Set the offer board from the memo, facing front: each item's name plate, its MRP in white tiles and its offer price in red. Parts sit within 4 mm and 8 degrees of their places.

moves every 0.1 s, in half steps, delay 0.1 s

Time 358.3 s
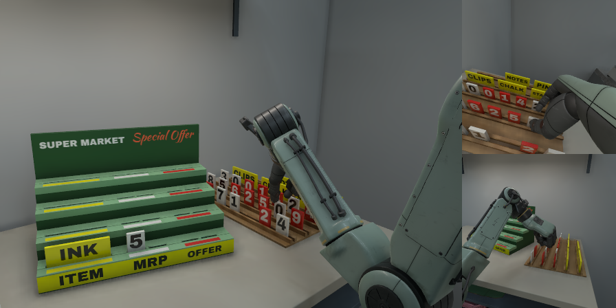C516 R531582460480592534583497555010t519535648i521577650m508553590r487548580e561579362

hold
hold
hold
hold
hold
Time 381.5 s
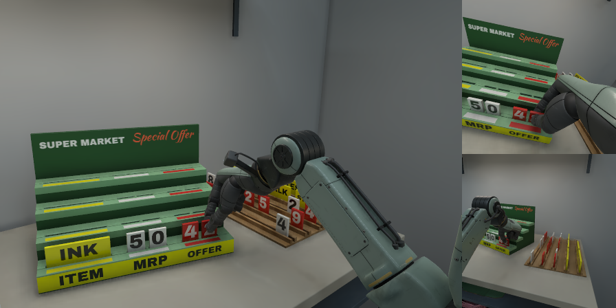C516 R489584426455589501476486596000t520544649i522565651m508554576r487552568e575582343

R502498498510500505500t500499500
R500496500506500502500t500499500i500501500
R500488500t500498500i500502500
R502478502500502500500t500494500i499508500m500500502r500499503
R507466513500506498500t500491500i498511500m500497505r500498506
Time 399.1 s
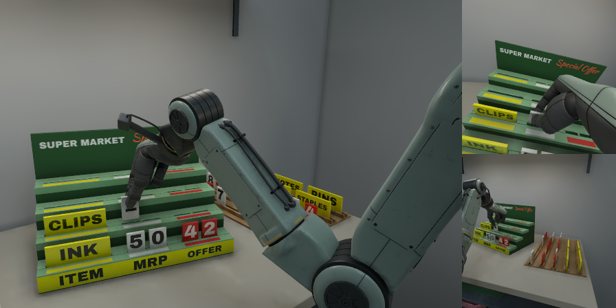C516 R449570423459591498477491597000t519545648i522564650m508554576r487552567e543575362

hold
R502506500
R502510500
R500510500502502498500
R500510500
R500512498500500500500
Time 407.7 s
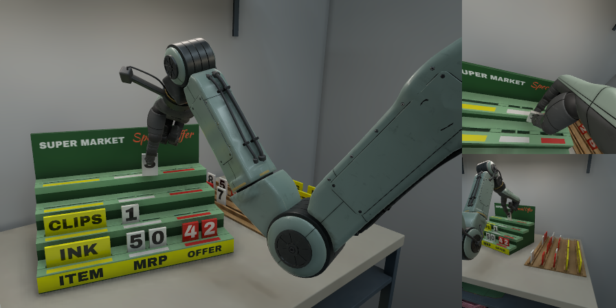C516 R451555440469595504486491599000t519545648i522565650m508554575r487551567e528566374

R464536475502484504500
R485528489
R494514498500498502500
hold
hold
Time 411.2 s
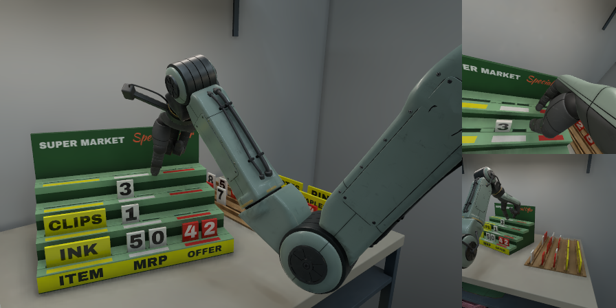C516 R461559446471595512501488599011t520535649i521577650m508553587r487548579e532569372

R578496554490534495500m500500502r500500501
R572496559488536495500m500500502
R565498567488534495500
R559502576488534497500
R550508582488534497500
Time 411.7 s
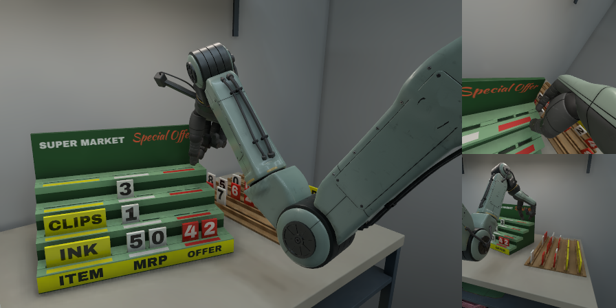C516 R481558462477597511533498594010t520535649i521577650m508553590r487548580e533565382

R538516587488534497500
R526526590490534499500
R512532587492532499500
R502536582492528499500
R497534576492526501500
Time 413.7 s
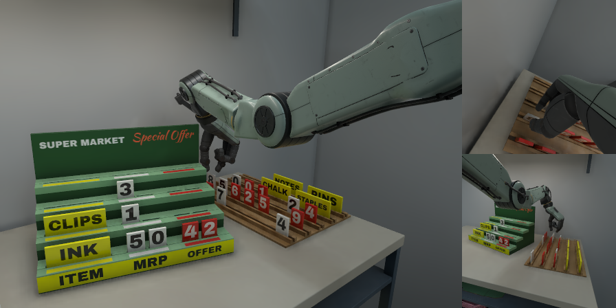C516 R486581512479598502582516555010t520535649i521577650m508553590r487548580e523528419

R500510500t500504500i500496500
R502518502t500505500i500495500
R502522502t500505500i501495500
R502520502t500505500i501495500
R502516502t500505500i501495500
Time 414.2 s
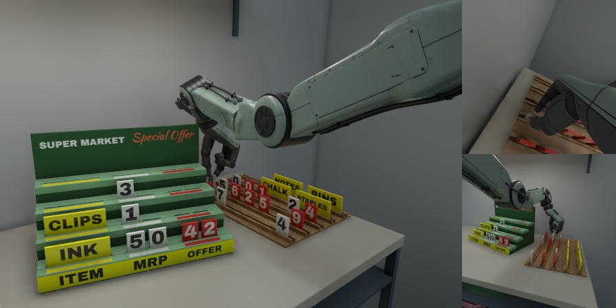C516 R486585513479598502582516555002t520541649i522572650m508553590r487548580e523528419

R504512502t499505500i500495500
R502508502t499505500i500495500
R500504502t500501500i500497500
Rt501506498i501494498m500500499r500500499
R500502500t502512495i502489495m500499496r500500496
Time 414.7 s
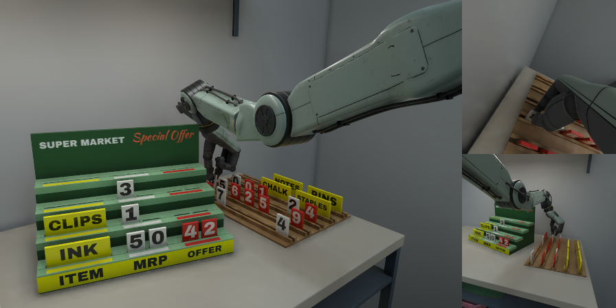C516 R487588513479598502582516555000t519545649i522567651m508553590r487548580e524528420

Rt502516494i503485494
R500496500m500500496r500500496
R500482498500498498500m500500496r500500497
R500466494502496498500m500500496r500500497
R501458482502492498500m500500496r500500497
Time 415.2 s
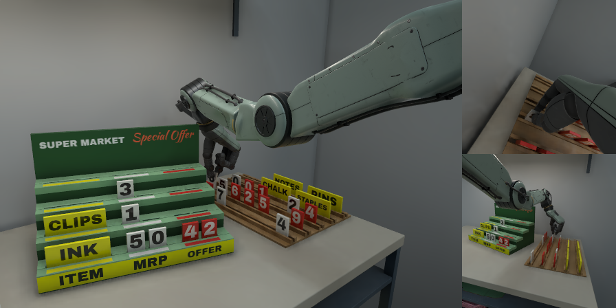C516 R487585513480598502581515556000t519547648i523566650m508552583r487548574e524528419

R502454470502488498500m500500496r500501497
R503454464502484498500
R503462456502482496500m500500497r500501497
R506472446504478496500
R508476440504476496500m500501498r500501498
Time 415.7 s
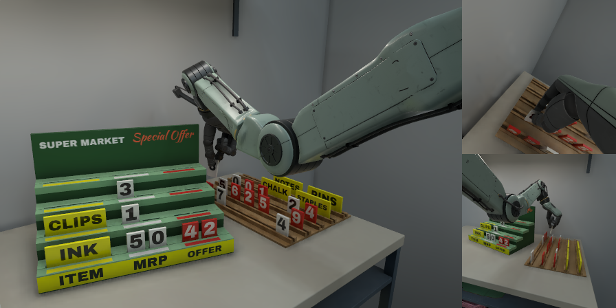C516 R488573503482598503573511567000t519547648i523566650m508552578r487550570e526539412

R513476435504476494500
R515476431504474494500t503514495m500502499r499502499
R517478425504472496500
R518476419506470496500
R516474413506468496500
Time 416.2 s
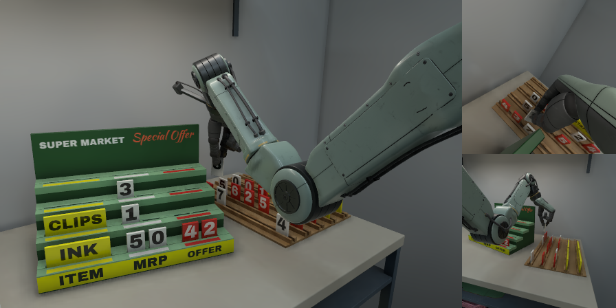C516 R492567484484599505554504584000t520547648i523566650m508554576r486552568e531555399

R511474409506468496500
R501474406506466496500
R489478407506466496500
R474484410506466498500
R458490415506466500500
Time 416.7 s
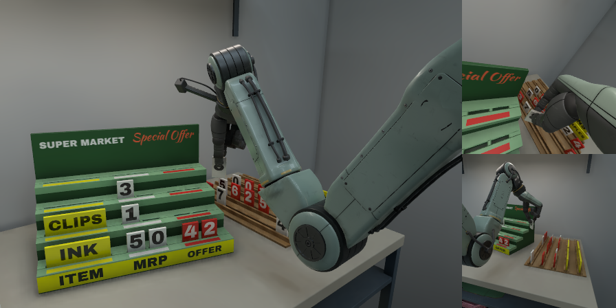C516 R492560459485599508526496597000t520547648i523566650m508554576r486552568e538567383

R442498420504466500500
R431506425504466500500
R425512432504468500500
R420518438504470502500
R420522444504472502500
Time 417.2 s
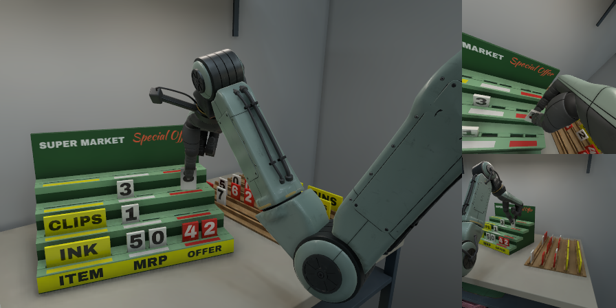C516 R474560438482598509495490599000t520547648i523566650m508554576r486552568e538571371

R425530449504474502500
R439536458502478502500
R464536475502486502500
R483530489500492502500
R494516498
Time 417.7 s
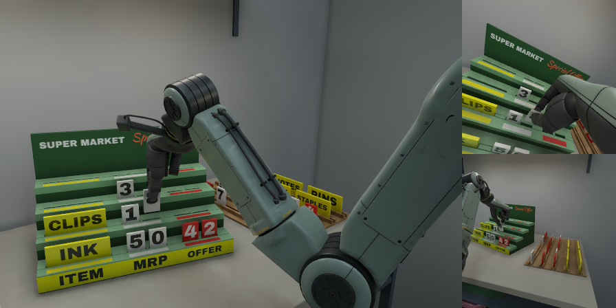C516 R459569427480598508476487596000t520547648i523566650m508554576r486552568e539573364

R500504500500500502500
hold
R500500500
hold
R500502498498502498500
R502504498496502496500
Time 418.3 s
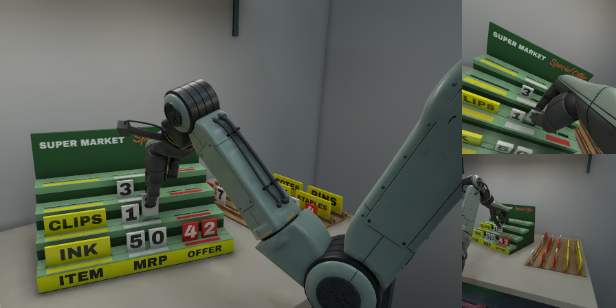C516 R458570427479598508476487596000t520547648i523566650m508554576r486552568e539574363

R500506498t504514495
R500506500
R500508500
R500510500
R500512500
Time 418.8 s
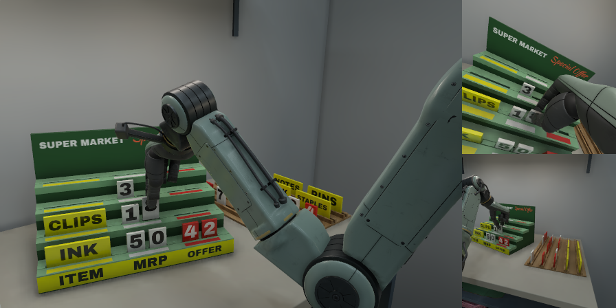C516 R459572427481598507476489597000t520547648i523566650m508554576r486552568e540574363

R500512500
R500512500
R500510500
hold
hold
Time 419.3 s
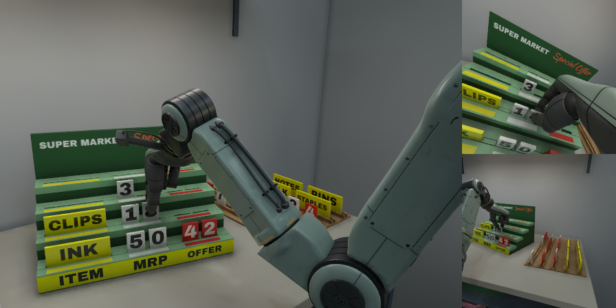C516 R458575427481598506476489597000t520547648i523566650m508554576r486552568e541575362

R502500498508500503500t503512496i501486495
R502500498514500505500t501505499i500494498
R500500496516500507500t500499500i501500500
R502500496514500507500i501501500
R502498498510500505500
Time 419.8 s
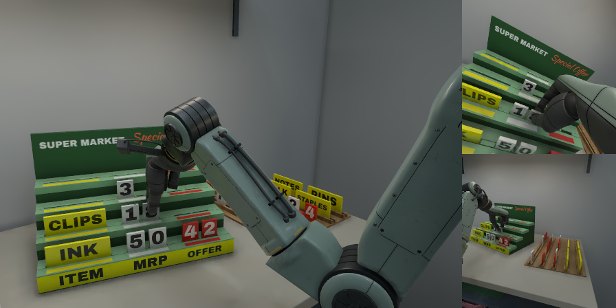C516 R459575427478597514477481595000t520546648i522567650m508554576r486552568e545576359

R500496500506500502500t501500500i500501500
R500488500t501498500i500502500
R502478500t500494500i499506500m500499502r500499502
R510468507500506500500t500490500i498508499m500501504r500498506
R523464518498512500500t499493500m500500506r500499506
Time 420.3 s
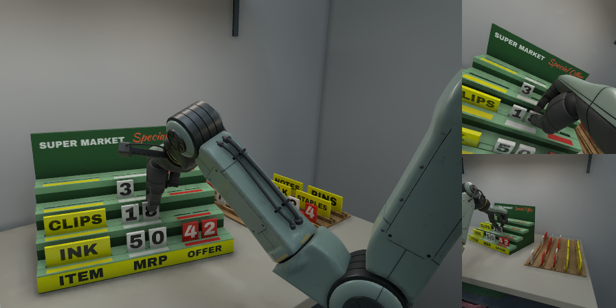C516 R459572427476595519477475594000t520543648i523570650m508554577r486552568e546577358

R542472531496522500500i499503500m500498509r501499507
R557482542494530500500m500498507r501499506
R563490551494534500500r500498505
R564496555496534500500m500500503
R564500559496534500500
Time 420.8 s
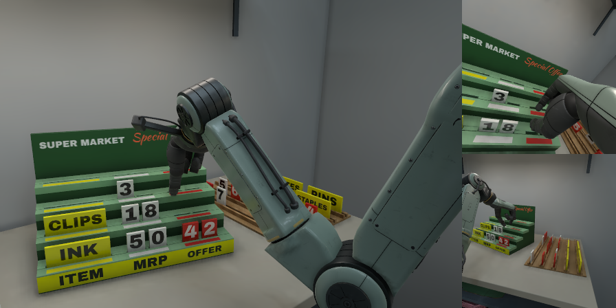C516 R471566436480596521499479598010t519536648i521577650m508552587r487549579e543575362

R564500561494536500500m500500502
R562500563494536500500
R560504562496536500500
R558508562498536502500
R558512560496534502500
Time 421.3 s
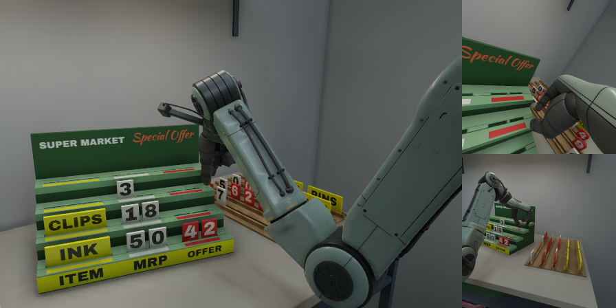C516 R489566453486597521532484593010t519536648i521577650m508552589r486548580e542573370

R558514562496534502500
R558518562498536502500
R558520560498536502500
R556520560498534502500
R556520562498534502500
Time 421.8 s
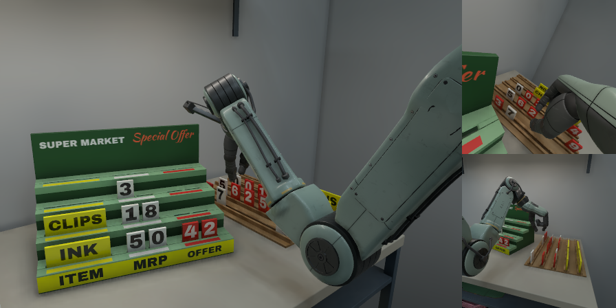C516 R505571470490597521562489578010t519536648i521577650m508552589r486548580e542570380

R556518562498534502500
R552520558498534504500
R546526551498530504500
R533530536500520502500
R517530517502510500500
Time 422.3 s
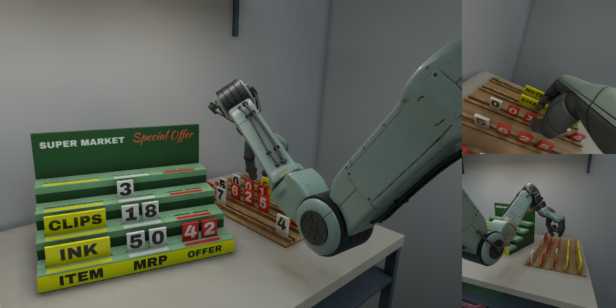C516 R520577487494598521583493555010t519536648i521577650m508552589r486548580e542565391

R506518504
hold
R500498500500500500500
hold
R500502500t500501500i500498500
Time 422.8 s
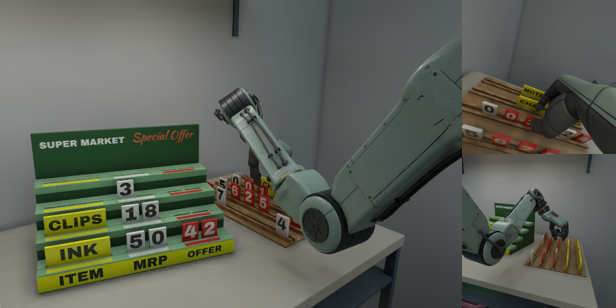C516 R523581489495598522586493551010t519536648i521577650m508552589r486548580e543565392

R500510500t500504500i500495500
R500518500i500495500
R500520502t500504500i500495500
R500520502t500503500i501495500
R500518500t500503500i501494500
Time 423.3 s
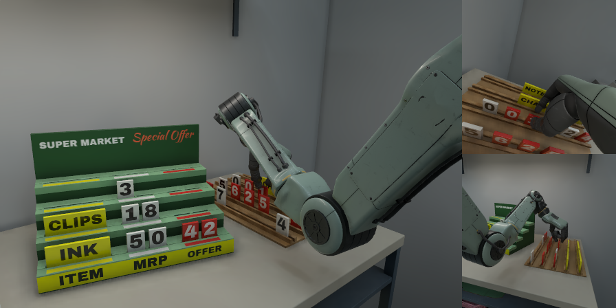C516 R523584489495598521586493551003t519540648i521571650m508552589r486548580e544565391

R500514498t500504500i501494500
Rt500504500i501494500
R500502500t500501500i500497500
Rt501504499i501494498m500500499r500500499
Rt501510496i502488495m500500496r500500497
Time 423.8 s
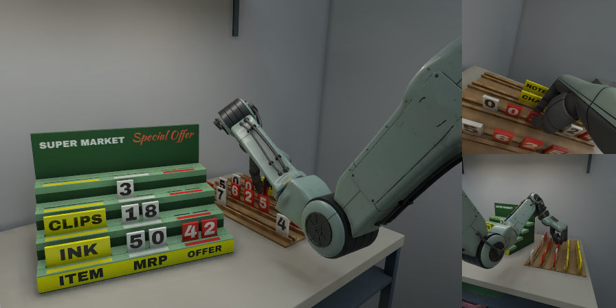C516 R523587489495598522586493551000t519543649i522565651m508552589r486548580e544566390

R500502500t502515495i503485494r500500496
R500498500i502486494m500500496
R498482498i502485494m500500496r500500497
R494464494500496500500m500500496r500500497
R487444479500484500500m500500496r500501497
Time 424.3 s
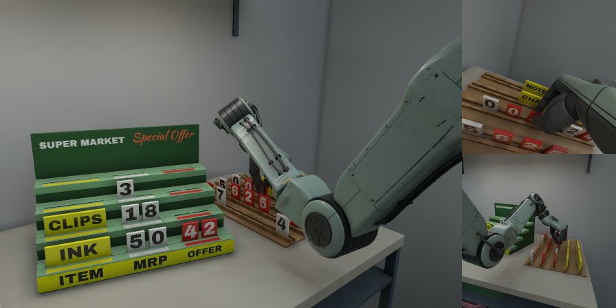C516 R522586489495598522586493551000t520544648i522563650m508553584r486548575e544566391

R478434466500472500500m500500496r500501497
R469438456500466498500m500500496r500501497
R466448449502466498500
R460460447502464500500m500501498r500501497
R456468445500462500500
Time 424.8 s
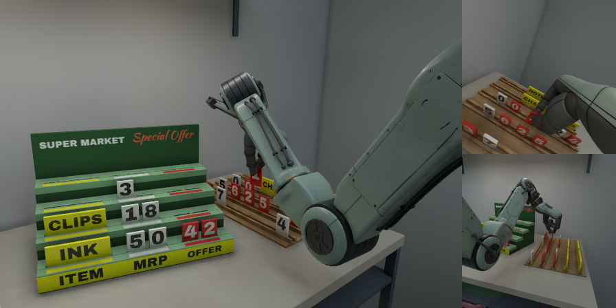C516 R516570479491597521570492571000t520544648i522563650m508553578r486549570e544568386

R456470443500464500500
R454474441500464500500t502515495m500501499r500502499
R450476438500464500500
R452480438500464500500
R452484440500464500500
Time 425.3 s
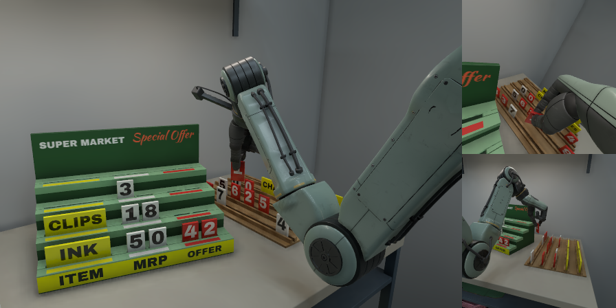C516 R503562463484597517541490591000t519544648i522563650m508554576r486552567e543571378

R450488442500464500500
R448494442500462500500
R448500444500462502500
R448508448502464502500
R445518452502464502500
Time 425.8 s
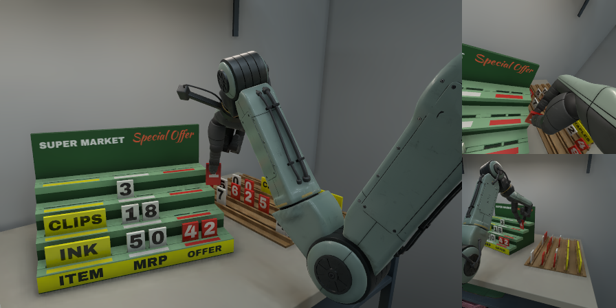C516 R488559446480597512507489599000t519544648i522563650m508555576r486552567e544573372

R445528456500466502500
R451536462500468500500
R466540475500478500500
R481538487500488502500
R494524496
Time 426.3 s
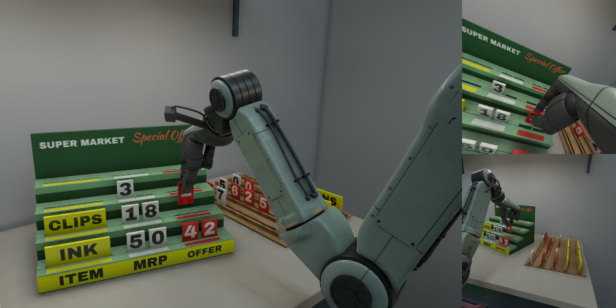C516 R475567435477597507478488597000t519544648i522563650m508555576r486552567e547576365

R500508500
hold
hold
hold
R500504500
R500508500
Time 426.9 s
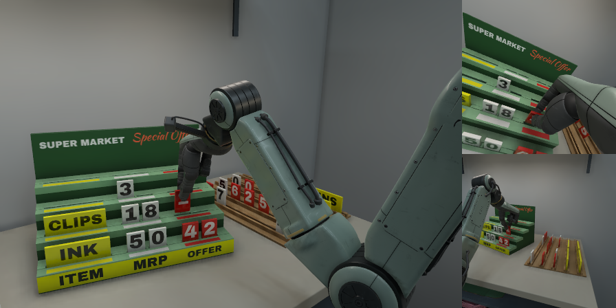C516 R474570434476597506476488596000t519544648i522563650m508555576r486552567e549577363

R498510500
R500510502
R500510502
R500510500
R500512500
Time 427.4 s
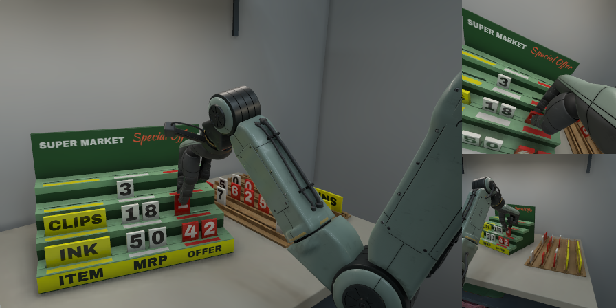C516 R474573434476597506476488596000t519544648i522563650m508555576r486552567e551577362

R500512500
R500508500
hold
hold
R500500500506500502500t502512497i502488496
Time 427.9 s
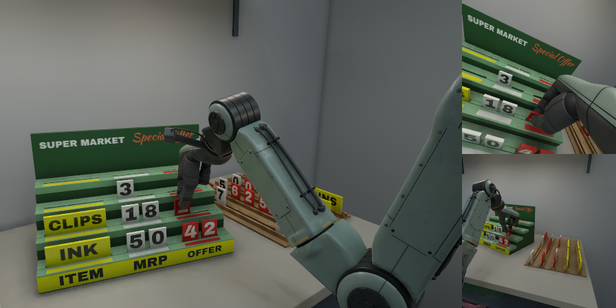C516 R474575434476597506476488596000t519544648i522563650m508555576r486552567e552578361

R502500498512500505500t501504499i501496499
R502500496516500507500t500499500i500499500
R502500496516500507500i500500499
R500498496510500505500t500499500i500500499
R500494498506500502500t500499500
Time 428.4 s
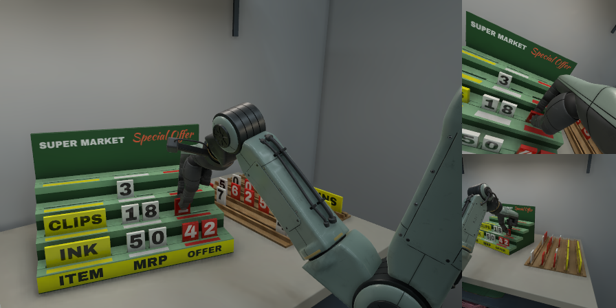C516 R474575434472595516477477595000t519543648i522565651m508554576r486552567e557580357

R500488500t500498500i499502500
R502480500t500493500i499508500m500500502r500499503
R512474503498504502500t501491500i499512500m500498508r500499506
R524472508496512502500t500494500i499509500m500499505r500499506
R541484513496520502500t500498500m500499508r500499506
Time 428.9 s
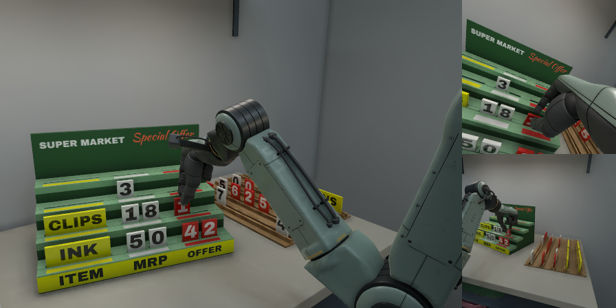C516 R475571434471594519478475594008t519536648i521572650m508554579r486551571e557579357

R559500516496528502500t500501500m500500506r500498505
R569510519494532504500t500502500m500500506r500498505
R573512521494534504500
R575512523494536504500
R575512523494536504500m500500501
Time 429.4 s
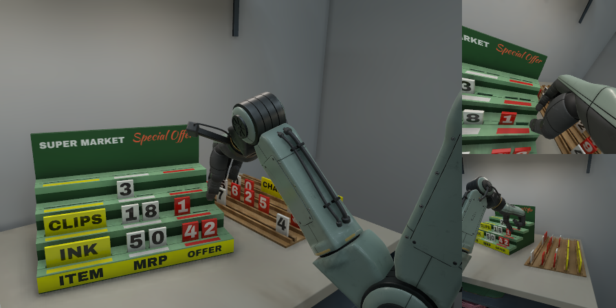C516 R491570439473594521505479598011t519535648i521577650m508553589r486549579e560580356

R573510521494536504500
R573508521496536506500
R573510523496536506500
R573510523496534506500
R573510523498534506500
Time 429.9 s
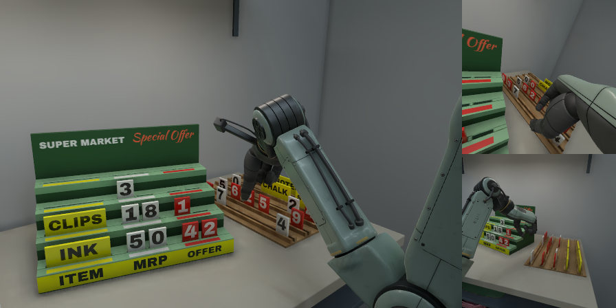C516 R512573446475594525538486591010t519536648i521577650m508553589r486549579e564581355

R573510521498536504500
R571510521498536506500
R571510523498536506500
R573508521498536506500
R571504521500536506500
